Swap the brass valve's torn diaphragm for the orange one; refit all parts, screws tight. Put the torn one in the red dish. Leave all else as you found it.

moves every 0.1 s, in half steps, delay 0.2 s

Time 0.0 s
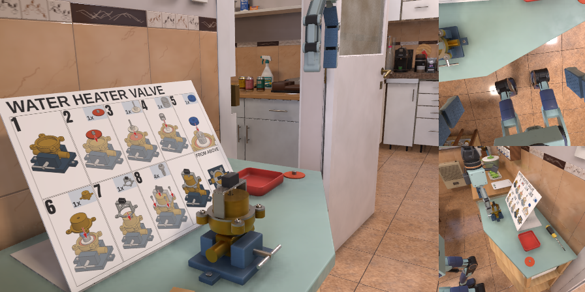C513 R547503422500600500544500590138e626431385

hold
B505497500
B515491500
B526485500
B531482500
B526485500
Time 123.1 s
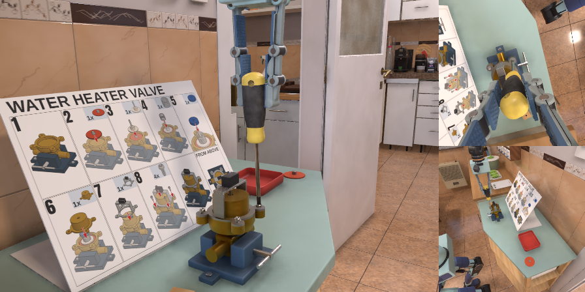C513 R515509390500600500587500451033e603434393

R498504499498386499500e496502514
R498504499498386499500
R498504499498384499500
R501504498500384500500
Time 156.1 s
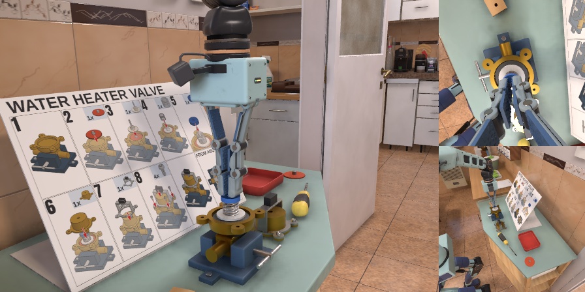C513 R505541387500600500416500555004e585443410

R471488437
R481504419
R499518412
R515532417
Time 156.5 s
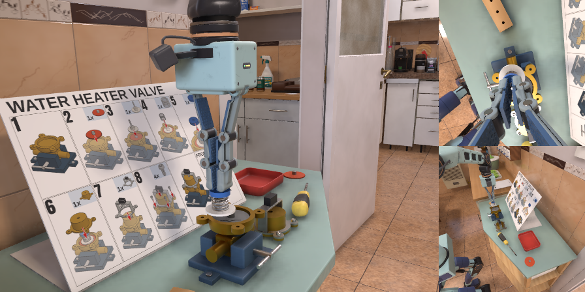C513 R500537377500600500416500555004e581445408

R525548432
R529560454
R523562473
R515560487
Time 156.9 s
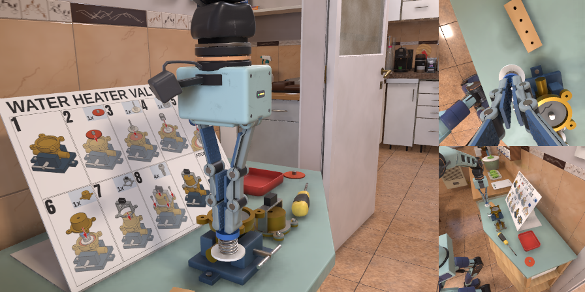C513 R504546361500600501416499555004e577447402

R507552494
R504540500
R502528501
R500518500
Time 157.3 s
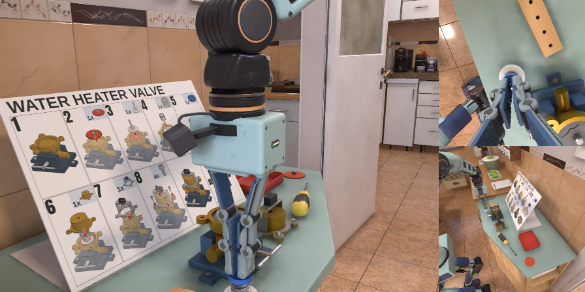C513 R507558358500600500416500555004e574449400

R500510500
hold
hold
hold
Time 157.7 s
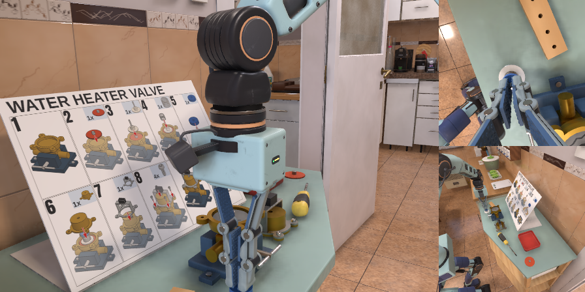C513 R507562358500600500416500555004e572450400

R500500500500500500516
hold
hold
hold
R500490500
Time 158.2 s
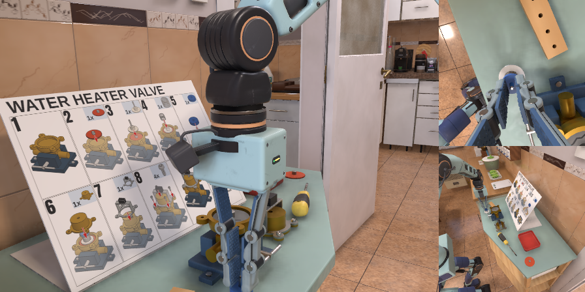C513 R507562358500600500416500555019e572450401

R500470500
R499450508
R498436525
R496438549
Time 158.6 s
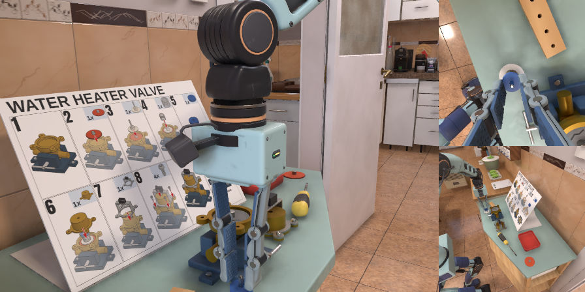C513 R507559358500600500416500555022e573449400

R494448569
R495460576499500497500
R495470572e518496530
R494478563e515498526
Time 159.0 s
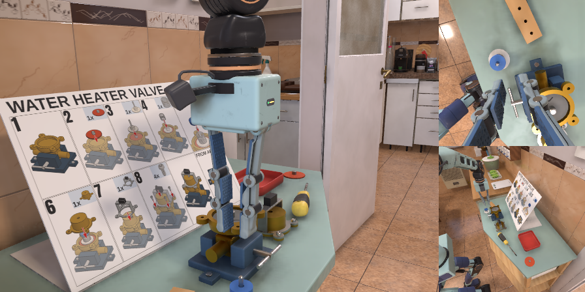C513 R506546368499600500416499555022e581445404

R495484557
R497492542
R497502531
R498506519
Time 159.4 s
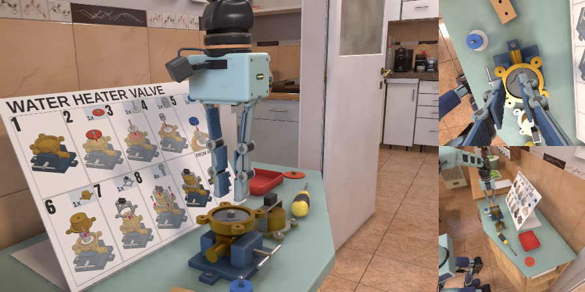C513 R505540383500600499416501555022e584444409

hold
hold
hold
R500516500
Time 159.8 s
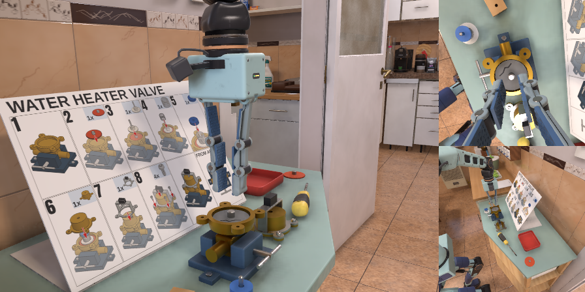C513 R505541387500600500416501555022e584444411

R503532499502500501500
R501538498
R501532498
R500526500
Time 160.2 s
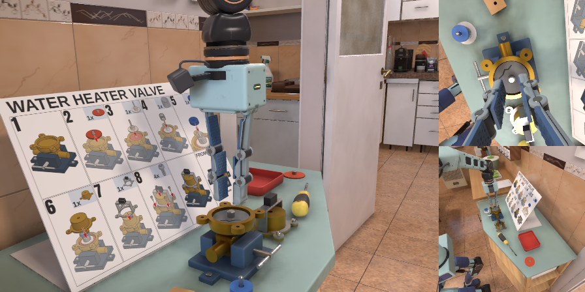C513 R505545387500600500416500555022e584445411

R500520500
hold
hold
R500500500
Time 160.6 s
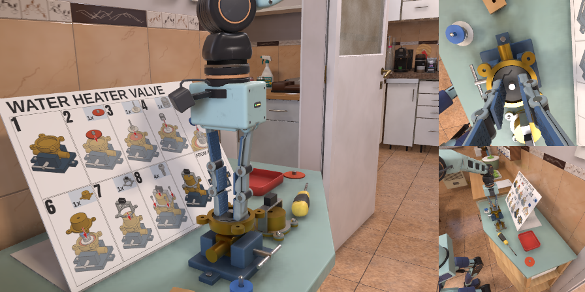C513 R505550387500600501416500555022e581446411

hold
R500500500500500500487
hold
hold
hold
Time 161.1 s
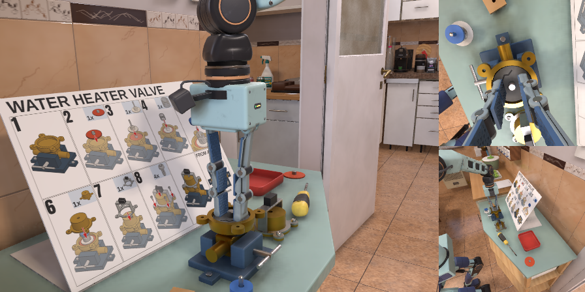C513 R505550387500600501416500555020e581446411

R500496500
R501480503
R505464509
R521472537
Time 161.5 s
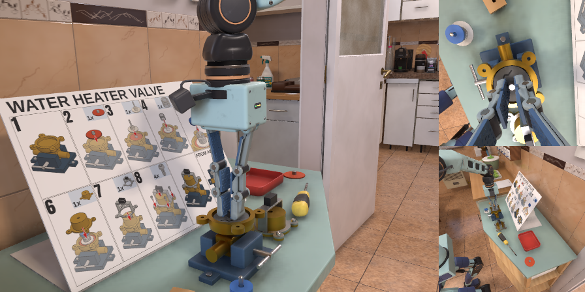C513 R505550387500600501416500555011e582446411

R536490568
R542502588
R539508596
R535510603
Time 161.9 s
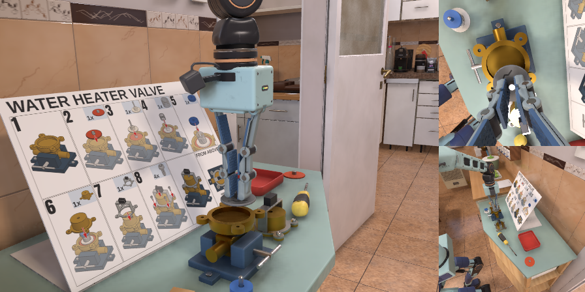C513 R509545395500600501416500555011e589442412

R532512606
R528512604500500500500e523504536
R526512605
R523512606
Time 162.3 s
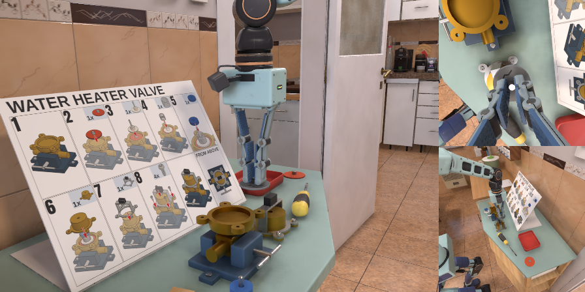C513 R517547418500600500416500555011e596440417

R519514607
R514516607
R512516608
R508516602
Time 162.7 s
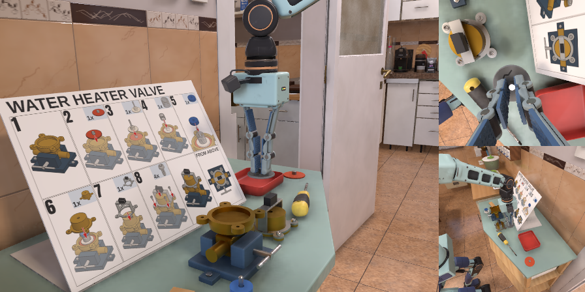C513 R522550441500600500416500555011e600442426

R503516587
R501516577
R498516560
R497518542
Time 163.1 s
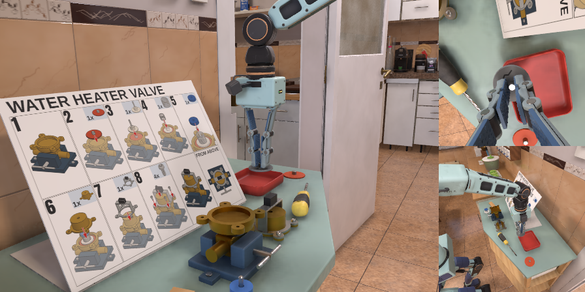C513 R523554463500600500416500555011e599448436

R496518524500500500500
R495510511
R498504504
R500500500502500501500
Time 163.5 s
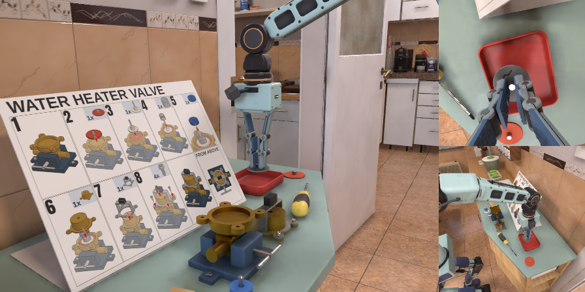C513 R523557473500600499416500555011e597453442

hold
R500502500
R500516500
R500530500
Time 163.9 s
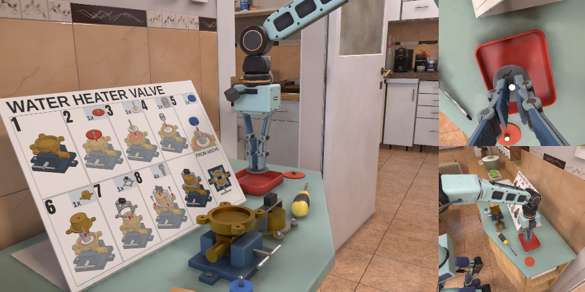C513 R522558474500600500416500555011e597453442

R500536500
R500534500
R500524500
R500516500
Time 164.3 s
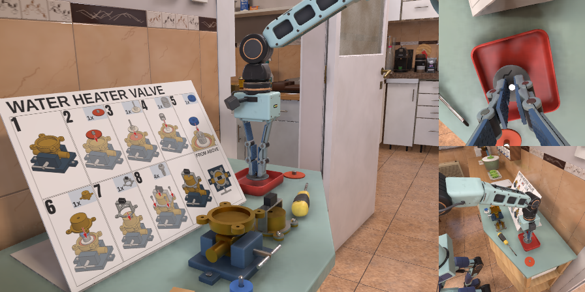C513 R522563474500600500416500555011e595455444

R501510498
hold
hold
hold
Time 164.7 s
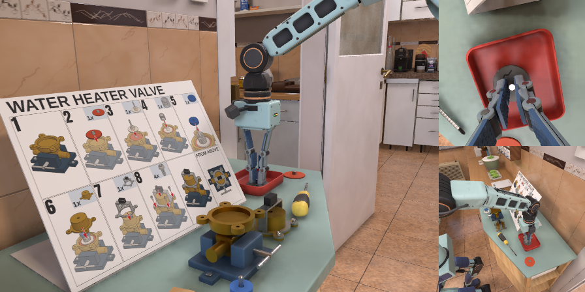C513 R522567474500600500416500555011e594456445

R500500500501500498511
hold
hold
hold
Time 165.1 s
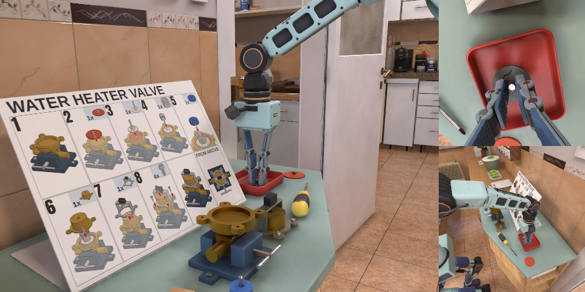C513 R522567473500600500416500555019e594456444

R499496502
R500480504
R501462512
R513458534
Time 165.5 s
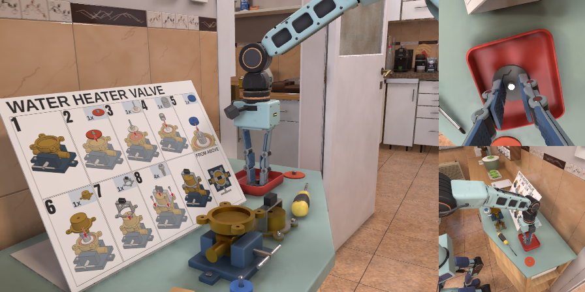C513 R522567474501600500416500555022e594456444

R527466558
R546476568
R561484564e542496519
R569490552
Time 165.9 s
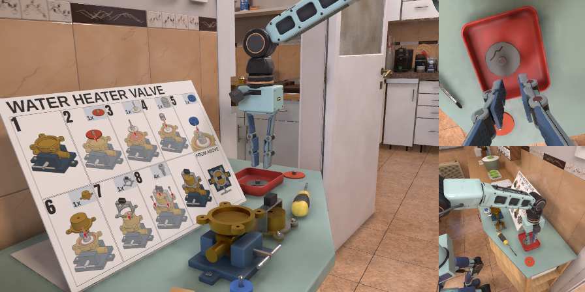C513 R526558483500600500416500555022e597455445

R569496537
R559500520500500500500
R551502509
R538506504
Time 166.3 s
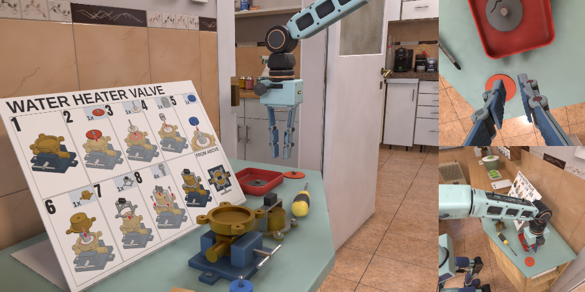C513 R541557493500600500416500555022e607453447

R524508500
R512506499
hold
R500500500
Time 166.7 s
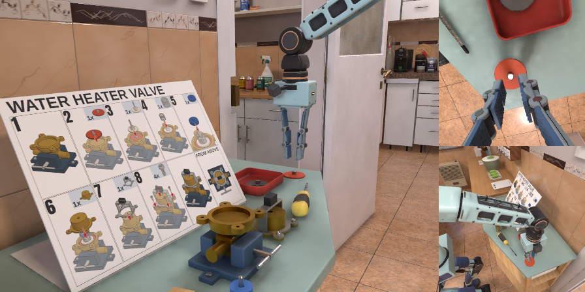C513 R548558494500600500416500555022e612451446

hold
R500502500
R500516500
R500532500
R500538500
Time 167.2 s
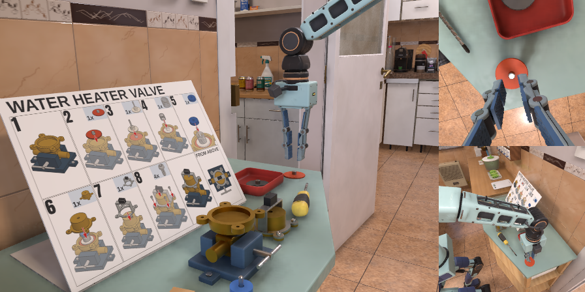C513 R549559494500600500416500555022e612451446

R500532500
R501526498
R501520498
R500510500
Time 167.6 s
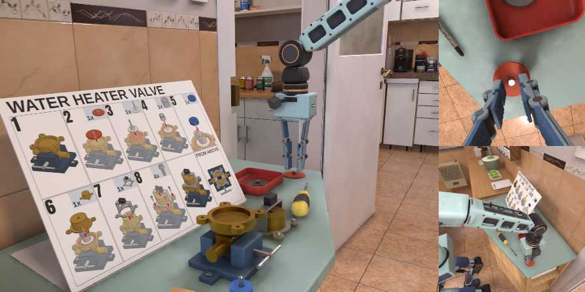C513 R549566494500600500416500555022e610453448

hold
hold
hold
R500500500500500500487
hold
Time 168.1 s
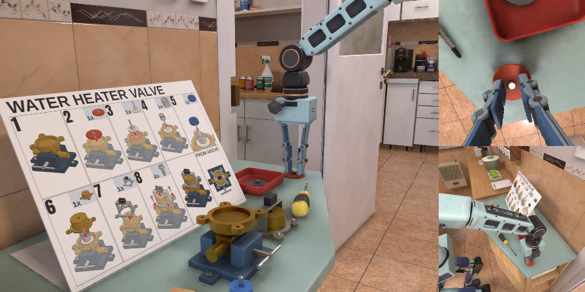C513 R549568494500600500416500555022e610454449

hold
hold
R499488497
R498468495
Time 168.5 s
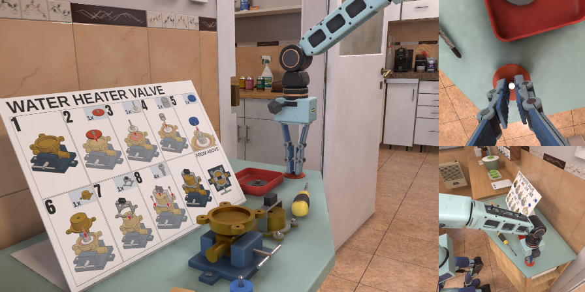C513 R549568494500600500416500555011e610454449

R491450481
R480444456
R470450430
R463462411
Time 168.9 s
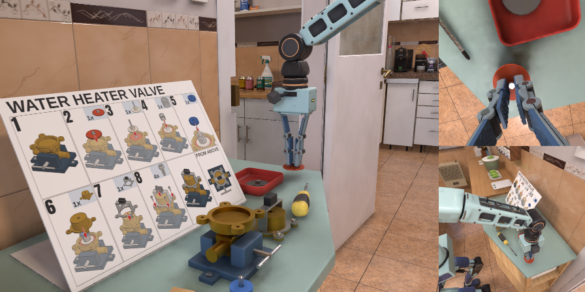C513 R547560490500600500416500555010e611451446

R458470403
R458478401
R457482398497500501500e490484463
R456484397e490488469
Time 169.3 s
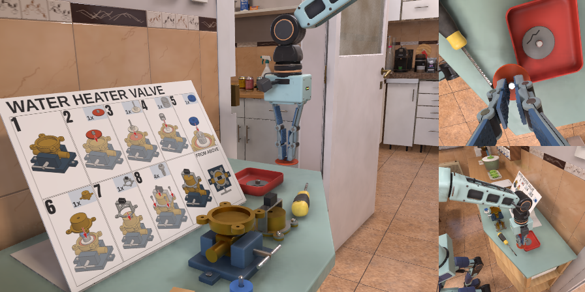C513 R539552471500600501416500555010e609444435

R457486400
R456486397
R456488397
R456490397
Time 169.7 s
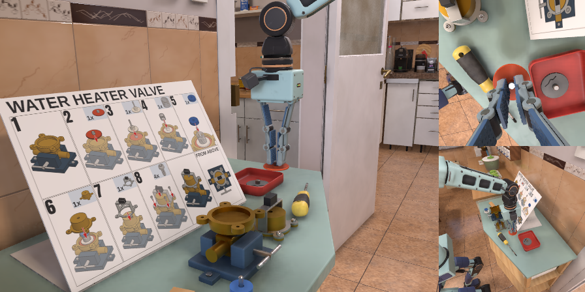C513 R530549448500600500416500555010e606441427

R457490400
R457490398
R457492398
R456492397
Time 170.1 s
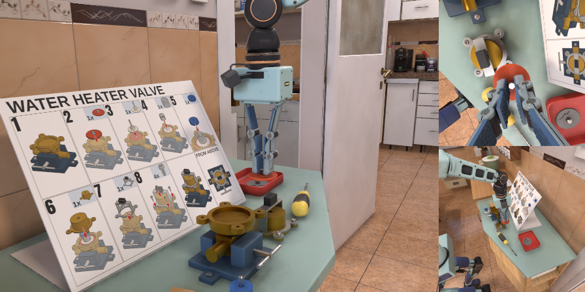C513 R520546425500600500416500555010e600440420

R458492403
R462494409
R467496422
R473496433e469514491
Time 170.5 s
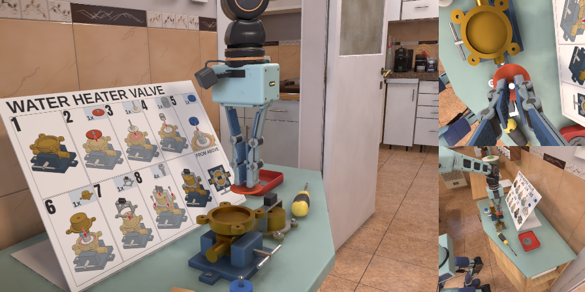C513 R511545403500600500416500555010e592441415

R477498448e474512495
R483502464
R489502475
hold
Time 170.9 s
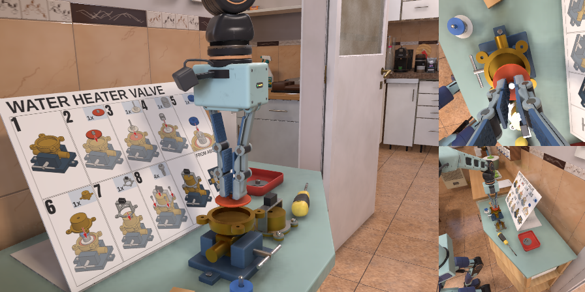C513 R505544390500600500416500555010e585444413

hold
hold
R500500500
R501502498
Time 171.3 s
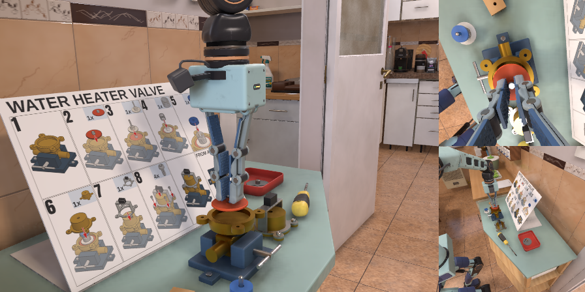C513 R505544387500600500416500555010e583445412

R503504499
R503510499
R502516501
R500520500
R500518500
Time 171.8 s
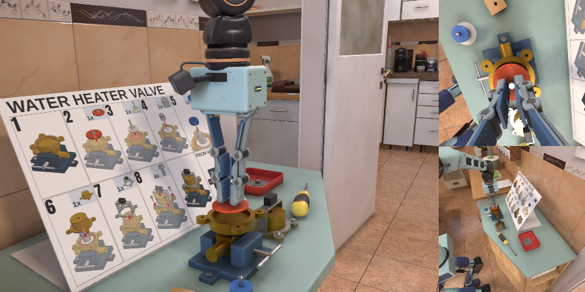C513 R505545387500600499416500555010e583445412

R500514500502500501500
R500510500
R500510500
R500508500
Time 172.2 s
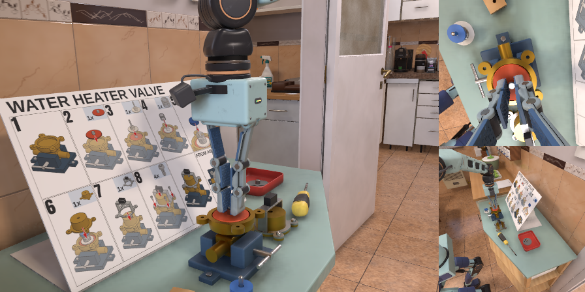C513 R505549387500600500416500555010e582446412

R500506500
hold
hold
R500506500501500498511
hold
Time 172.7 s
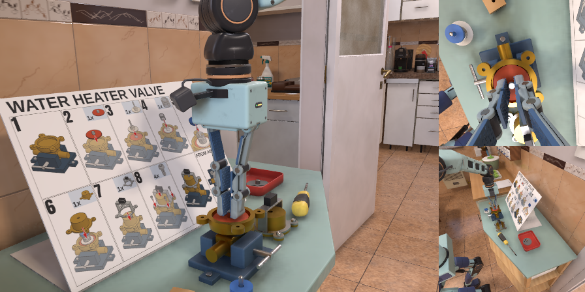C513 R505550387499600500416499555010e582446412

hold
hold
R501492498
R500474496
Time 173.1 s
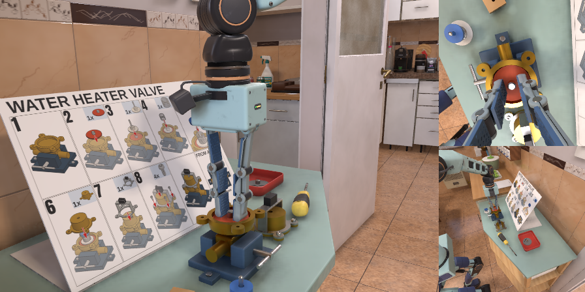C513 R505551387500600501416500555021e581446412

R500464480
R503468453
R505482430
R507492416
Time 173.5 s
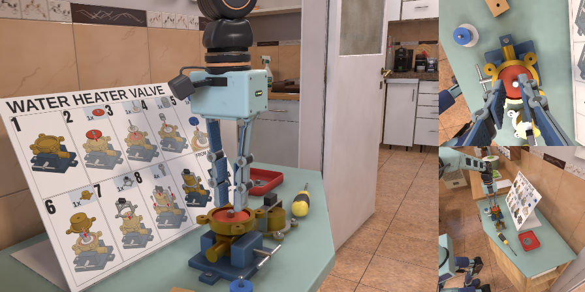C513 R505545384500600501416500555022e583445411

R506502417
R504510427
R502520442
R503528460
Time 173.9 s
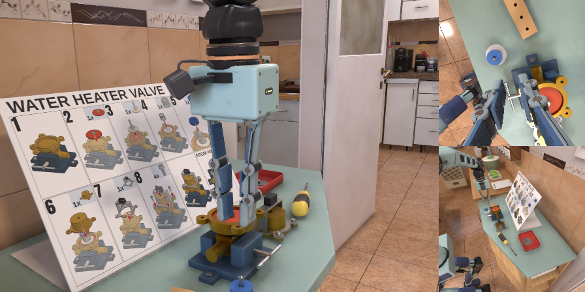C513 R506544366500600501416499555022e580445404

R502530475497500501500
R501528487
R500520496
R500508500
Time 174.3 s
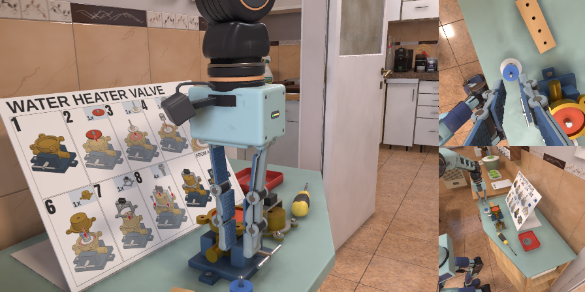C513 R507550358500600500416500555022e576447401

hold
hold
hold
R501516498
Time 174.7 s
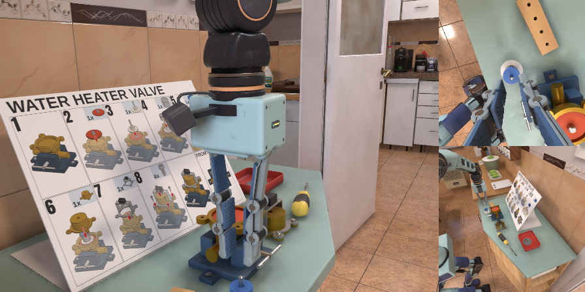C513 R507552358500600500416500555022e576448401

R501532498
R500538500
R499534502
R499526502
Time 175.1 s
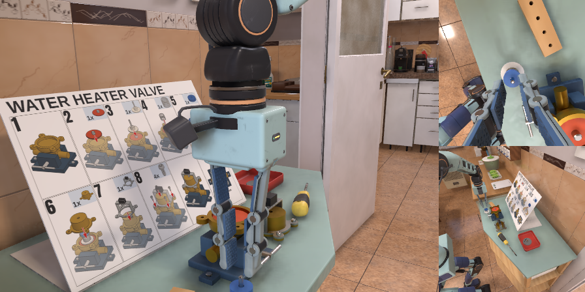C513 R507556358500600500416500555022e574449401

R500518500
R503510499e493506506
hold
R499500502
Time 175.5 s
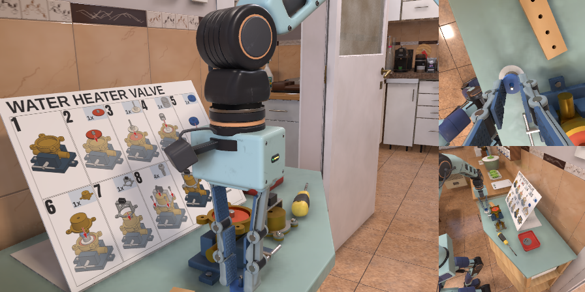C513 R507561358500600500416500555022e572450401

hold
R500500500500500500490
R500500500500500500490
R500500500500500500490
R500500500500500500485
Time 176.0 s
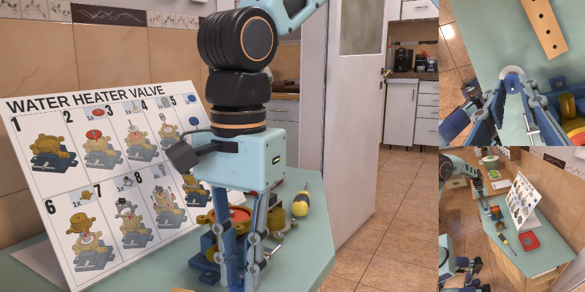C513 R507562358500600500416500555019e572451402

hold
hold
hold
hold
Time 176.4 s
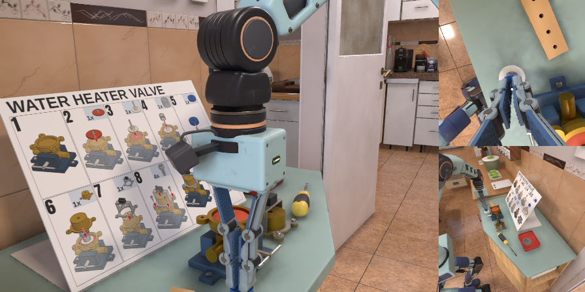C513 R507562358500600500416500555005e571451402

R500496500
R500482500
R500464500
R503446503
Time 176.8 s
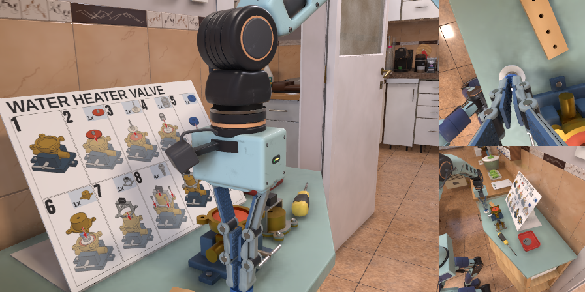C513 R507561358500600500416500555004e572451402

R509432510
R517426525
R521426542
R518442563
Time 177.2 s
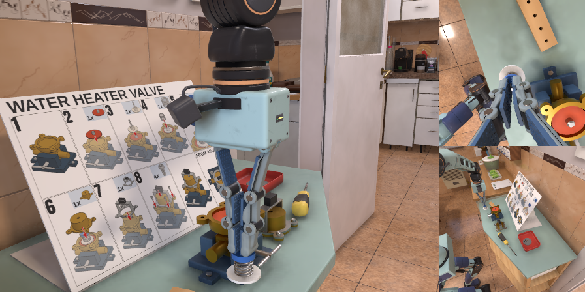C513 R508548360499600500416500555004e577447402

R510464577
R497480577
R486490571
R478498556
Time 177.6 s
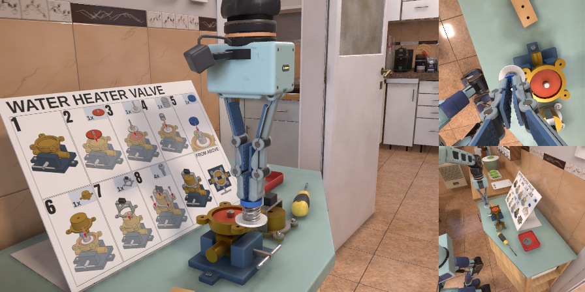C513 R511537374500600500416500555004e588440405

R473502543
R476504529
R481504518
R490502509
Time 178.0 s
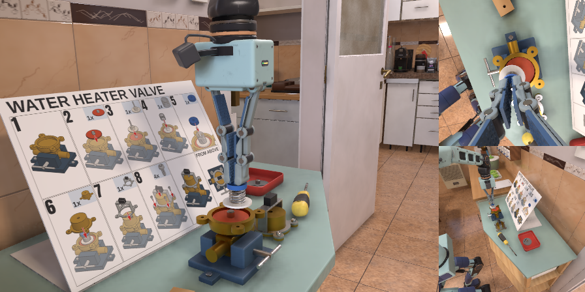C513 R506536386500600500416500555004e587442409

hold
hold
hold
R499504497
